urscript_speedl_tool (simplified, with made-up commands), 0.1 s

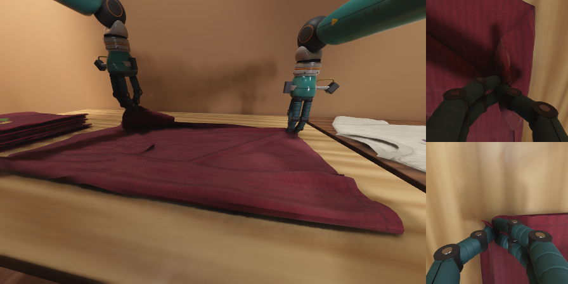R 247 123 426, 1 100 5, -20 5 -98, 0, tips 0 -9 146, 12 4 146, -12 3 147. L -257 62 466, 2 100 5, 19 -5 98, 0, tips 0 8 146, 12 -4 148, -12 -2 147. Base. Head 15 22. Camera 153, 0 37 93, 100 0 0

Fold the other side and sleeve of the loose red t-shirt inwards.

right: speedl(in_tool([0.000, 0.000, 0.000, 0.00, 0.00, 0.00]), a=5)
right: rq_move(254)
right: set_thumb([0.000, 0.000, 0.000])
right: set_index([0.000, 0.000, 0.000])
right: set_middle([0.000, 0.000, 0.000])
left: speedl(in_tool([0.000, 0.000, 0.000, 0.00, 0.00, 0.00]), a=5)
left: rq_move(255)
left: set_thumb([0.000, 0.000, 0.000])
left: set_index([0.000, 0.000, 0.000])
left: set_middle([0.000, 0.000, 0.000])
set_base([0.000, 0.000, 0.00])
set_head([0.00, 0.00])
